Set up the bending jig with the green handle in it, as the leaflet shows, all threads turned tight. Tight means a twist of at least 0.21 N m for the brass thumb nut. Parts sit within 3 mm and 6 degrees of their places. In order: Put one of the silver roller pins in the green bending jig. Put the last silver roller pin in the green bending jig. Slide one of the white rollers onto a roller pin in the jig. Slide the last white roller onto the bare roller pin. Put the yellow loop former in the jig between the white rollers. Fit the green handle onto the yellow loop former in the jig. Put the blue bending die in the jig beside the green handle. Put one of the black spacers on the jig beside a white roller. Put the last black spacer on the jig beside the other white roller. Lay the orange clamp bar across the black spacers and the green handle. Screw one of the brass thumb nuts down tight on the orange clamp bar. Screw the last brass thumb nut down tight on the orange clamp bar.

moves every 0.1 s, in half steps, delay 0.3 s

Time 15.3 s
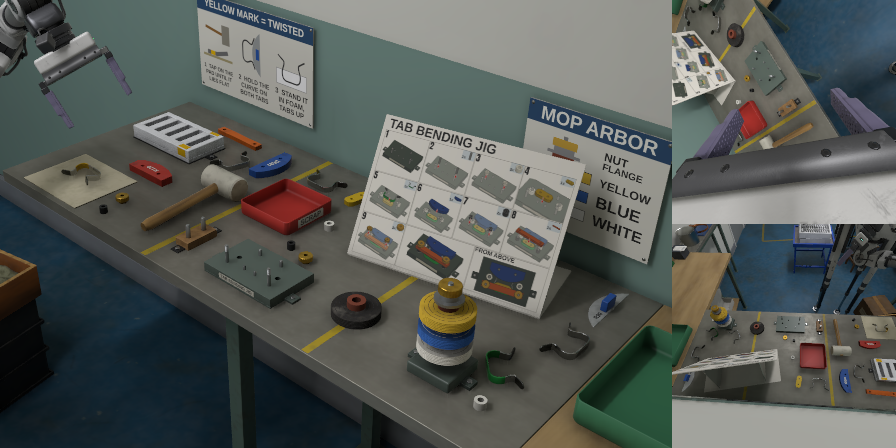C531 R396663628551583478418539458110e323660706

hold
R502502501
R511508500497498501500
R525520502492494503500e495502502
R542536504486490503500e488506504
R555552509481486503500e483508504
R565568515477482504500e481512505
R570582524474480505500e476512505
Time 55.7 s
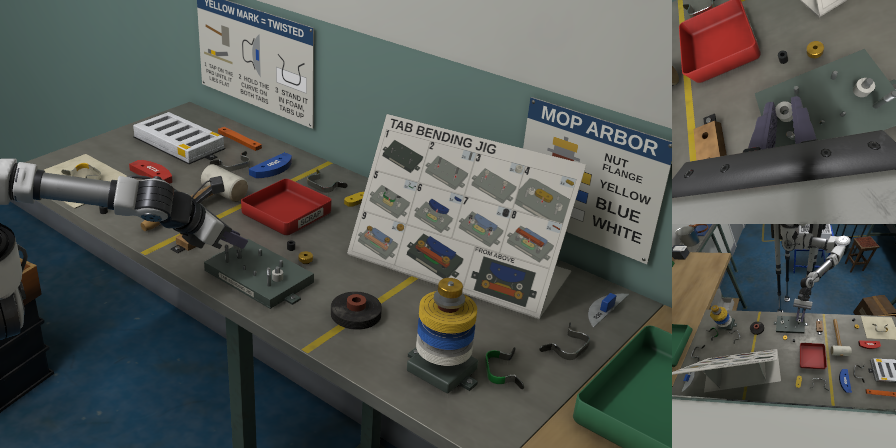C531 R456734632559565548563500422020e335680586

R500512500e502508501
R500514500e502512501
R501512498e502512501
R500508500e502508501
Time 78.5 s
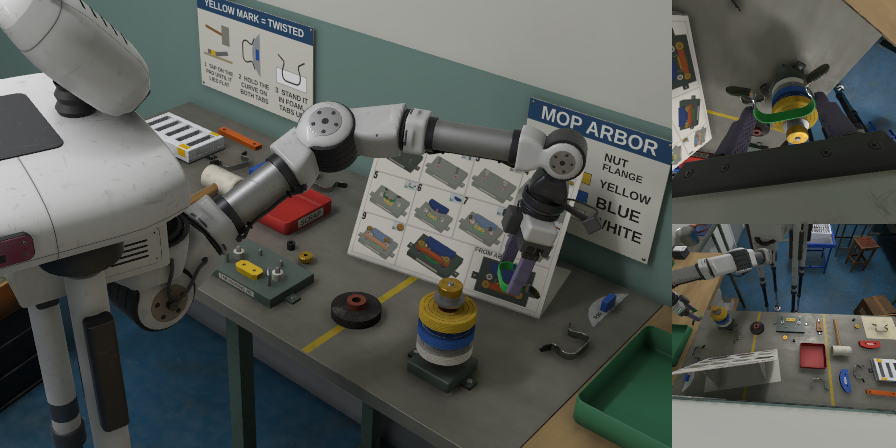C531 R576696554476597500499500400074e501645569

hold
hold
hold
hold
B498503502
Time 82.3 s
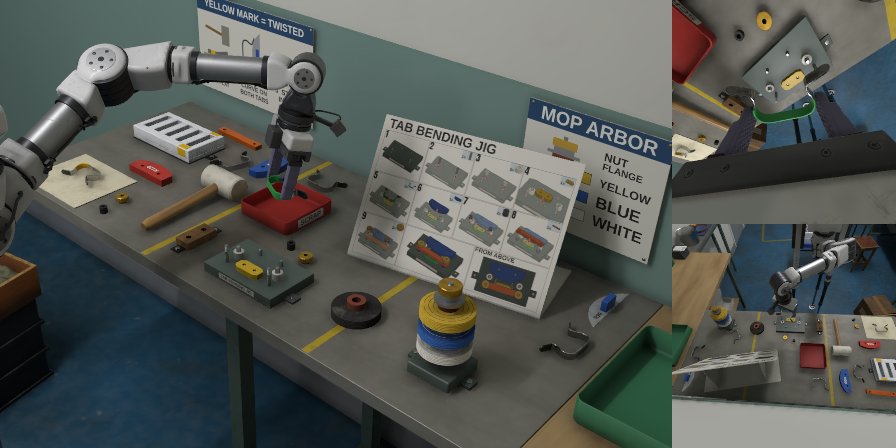C531 R473706625478597490544501410074e396649633

R457602472498462499500
R470588479500468500500
R481570488500476500500
R491540494500486500500
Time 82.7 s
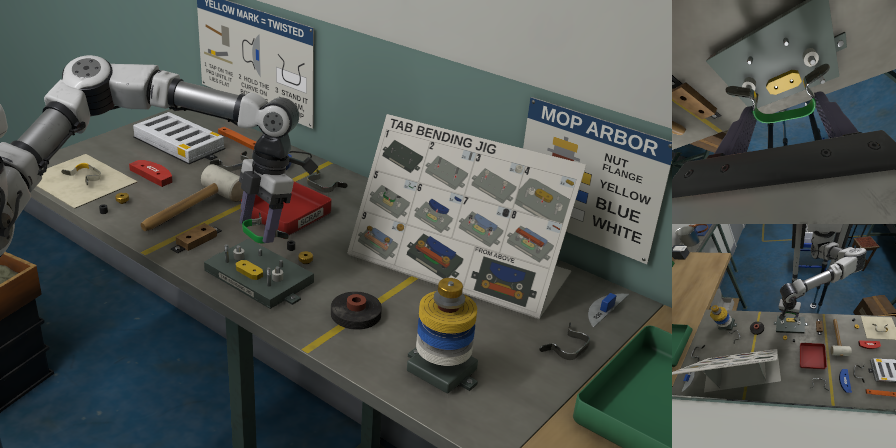C531 R464726618482597484567500425074e386658642

R496520498
hold
hold
hold
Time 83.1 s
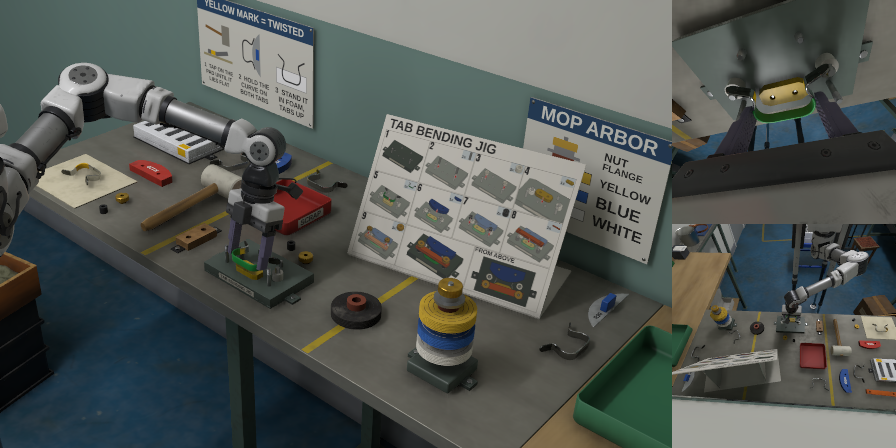C531 R461736616484597482575500434074e384662644

hold
R503502499500498500500
R503506499500496500500
R503510499
R500510500
R500510500
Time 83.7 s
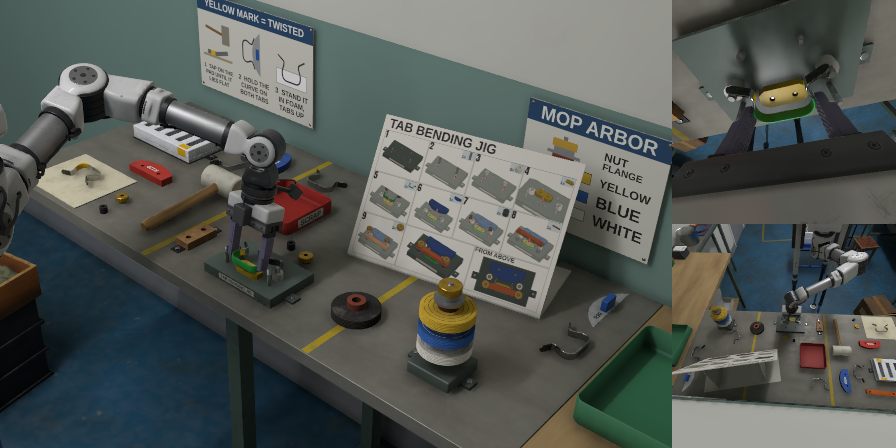C531 R462737616484597482576500434074e384662644

R500510500
R500510500
R501510498
R501510498
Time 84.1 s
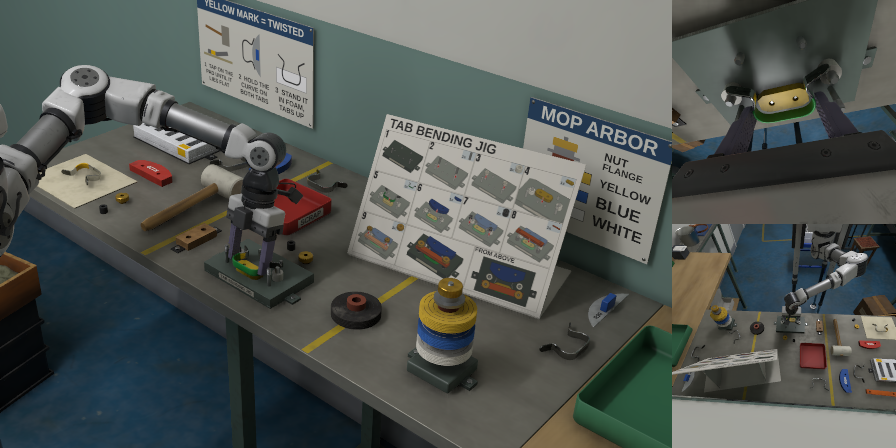C531 R462739616484597482576500435074e384663644

R500510500
R500510500
R500508500
R500506500
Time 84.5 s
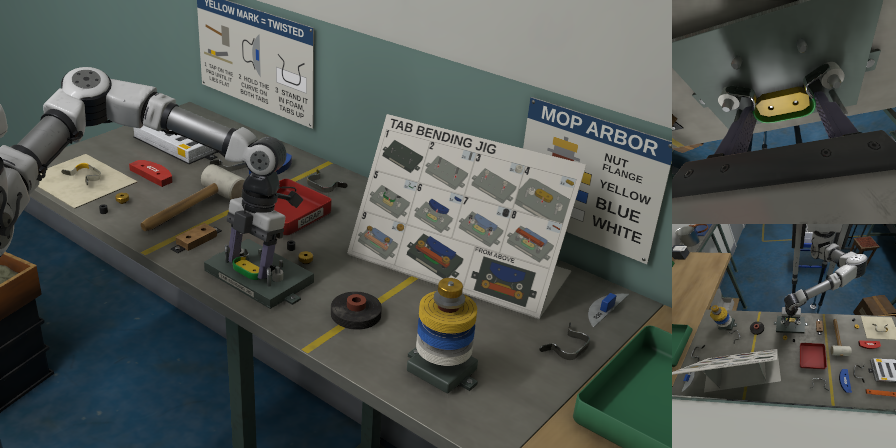C531 R462741616484597482576500435074e385664644

hold
hold
R500500500
hold
hold
hold
R500500500500500500510
R500500500500500500506
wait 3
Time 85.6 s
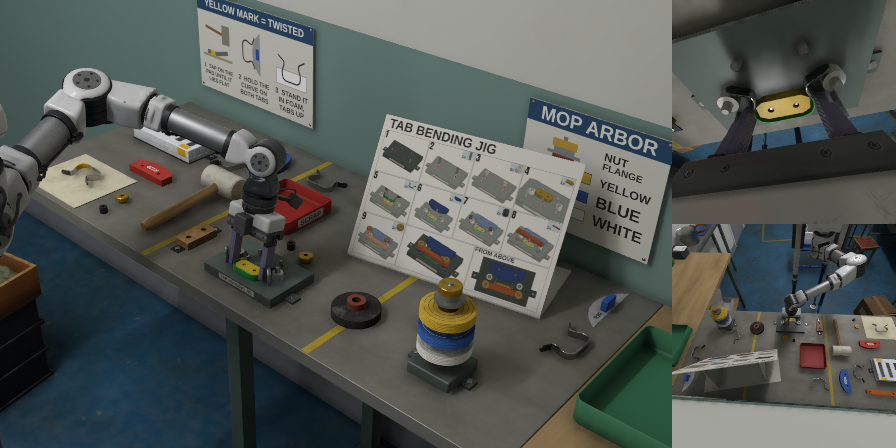C531 R462742616484597482576500435074e385664644

hold
R500490500
R500462500
R502440512503500499500
R503438540509500493500
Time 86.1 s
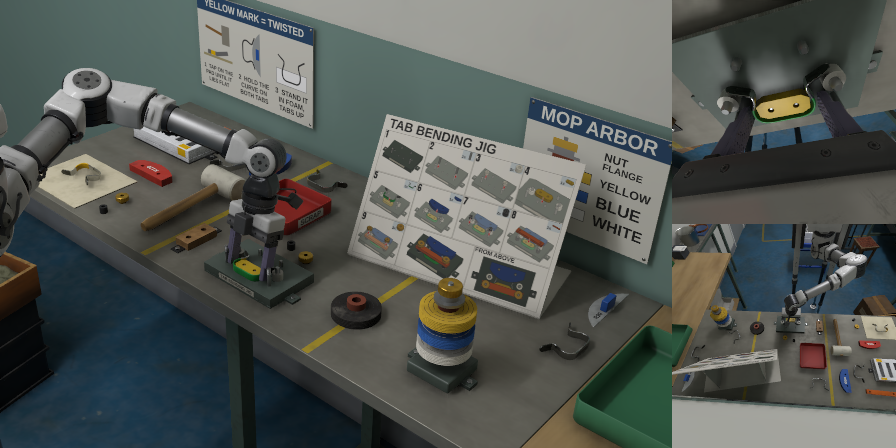C531 R462742616484597482576500435080e385664644

R502452574514500486490
R504470603518500482500e458488509
R505482616520500482500e456516517
R504494623522500483500e459520516
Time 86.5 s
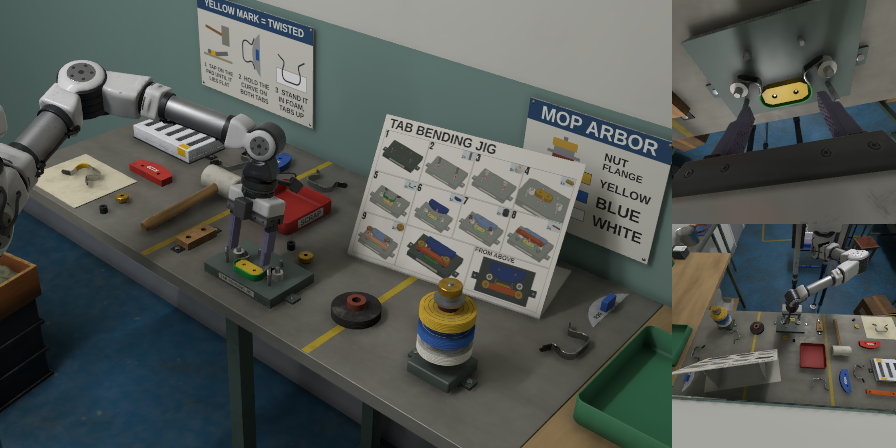C531 R462731621487598486576500435080e381658644

R504498624523500481500
R504498624523500481500
R504498624523500481500
R506500623523500481500
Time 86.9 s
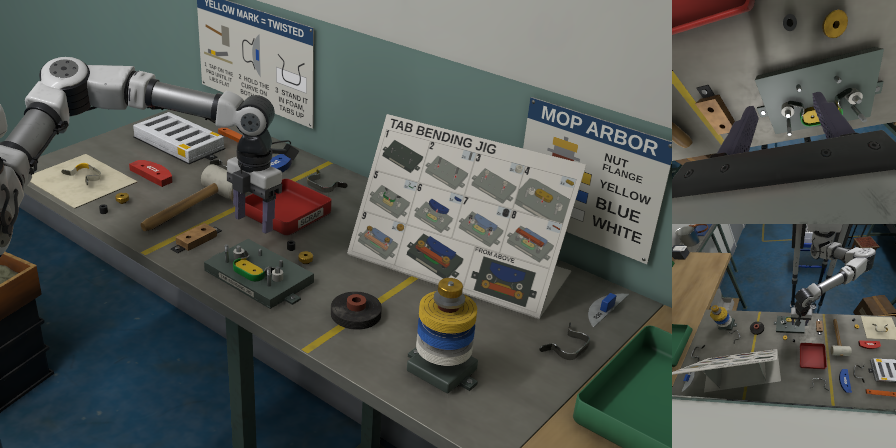C531 R463728644500600499576500435070e372660646

R506502623523500481500
R506500623523502481500
R504498624523502479500
R504496624523500479500
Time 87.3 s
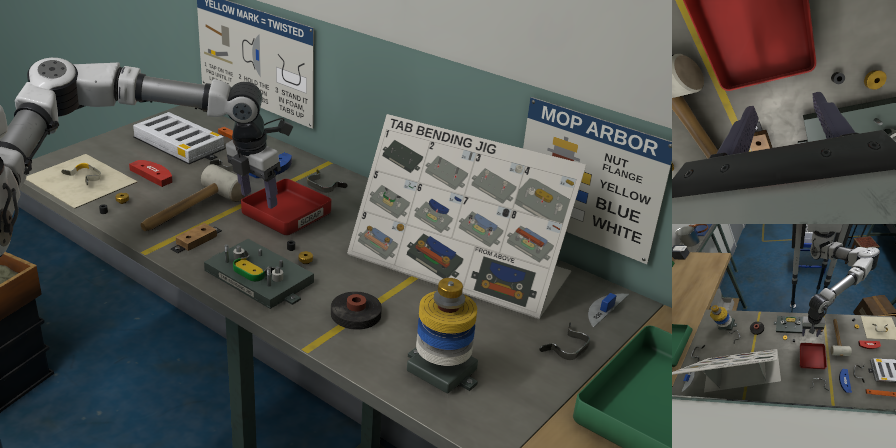C531 R464728669512598514576500435070e367662648

R504498624523500481500
R507498621521500480500
R507502621521500480500
R506506623523500479500
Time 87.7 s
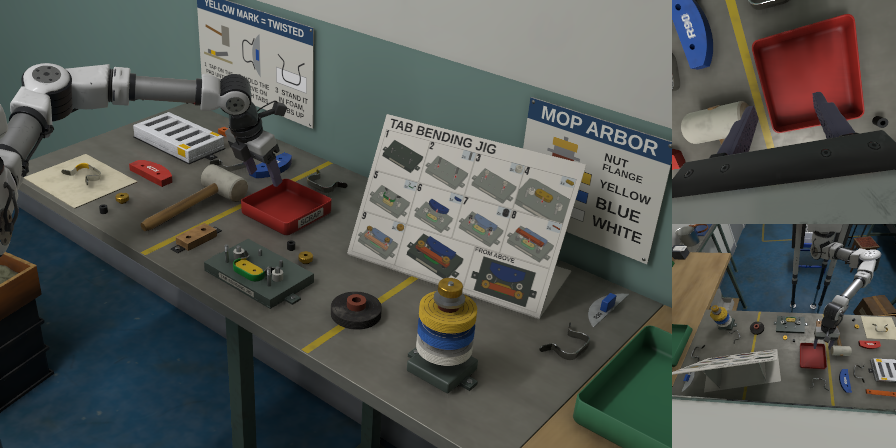C531 R464727694525592529576500435070e364666649

R506516619523500479500
R506530613523500481500
R507542595520500482500
R506552565518502483500
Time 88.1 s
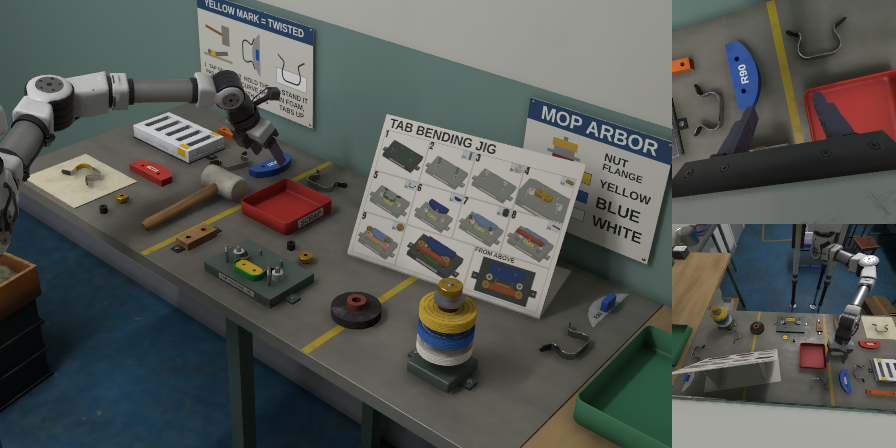C531 R465728719536583542575500434070e365674651

R506548533513502488500
R504530512507500492500
hold
hold
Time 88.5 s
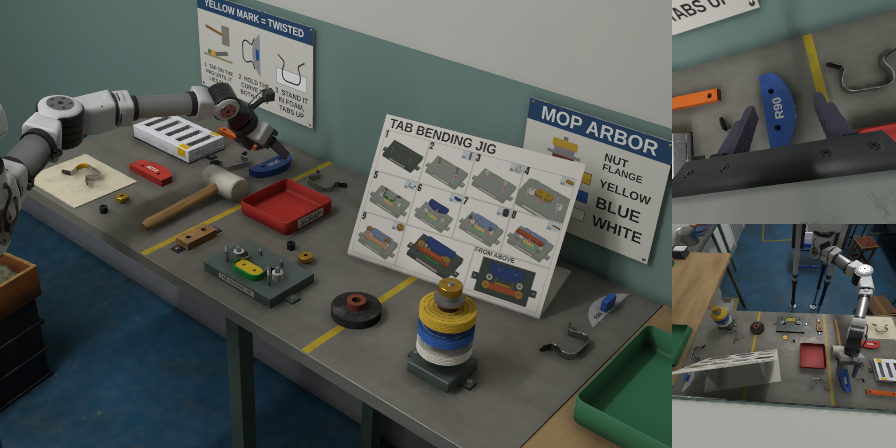C531 R465737735545573551575500434070e367684651

R501500498
hold
R500512506
R497524514500498500500
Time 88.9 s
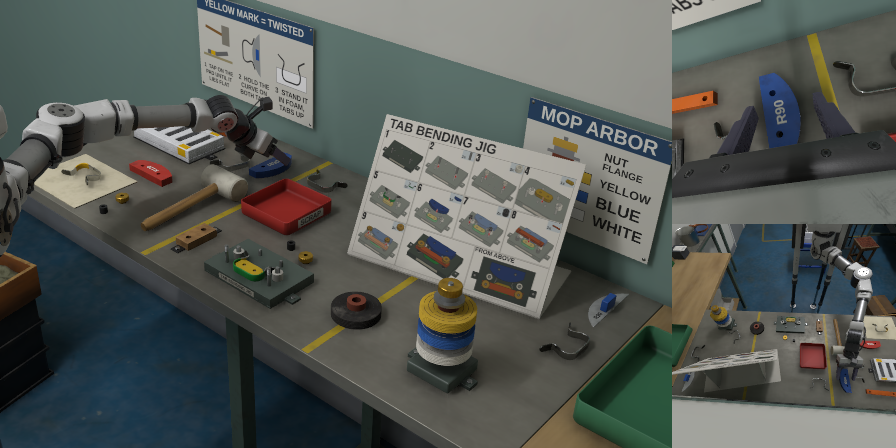C531 R465739736547571553575500434070e367685652

R498532514
R501530509500496500500
R500518504
R500508500
R500502500
